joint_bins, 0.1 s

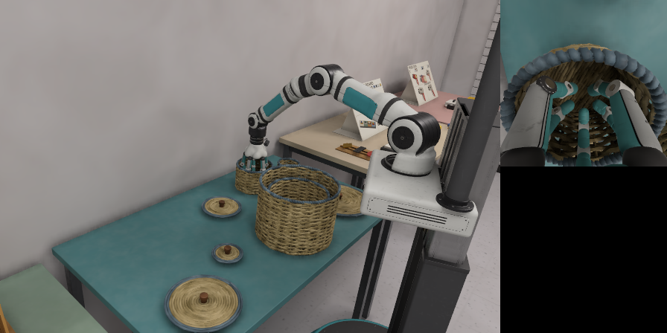R joints 30 70 62 0 48 -144, 645 -332 828, 0 0 -100, -41 91 0, 35, tips 0 -29 145, 23 -8 146, 14 19 146, -14 20 146, -23 -7 146. Torso joints 770. Base. Camera 167 1210 1621, 28 -86 -43, -94 -34 7

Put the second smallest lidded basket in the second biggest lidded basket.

128 128 128 128 128 128 79 128 128 128 129 128 128 129 129 128 127 129 128 127 128 128 128 128 128 128
